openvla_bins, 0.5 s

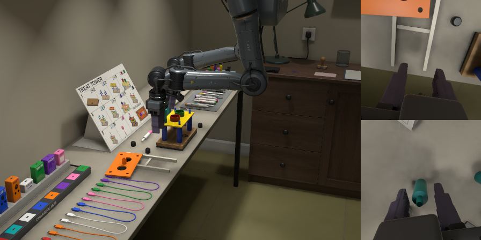R -55 -75 2513, -15 94 30, -44 -34 84, 40. L -87 31 1995, 0 93 37, 33 -35 88, 40. Base. Camera 926, 0 -93 -37

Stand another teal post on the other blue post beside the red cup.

127 134 130 128 128 128 48 128 128 128 128 128 128 109 128 128 128
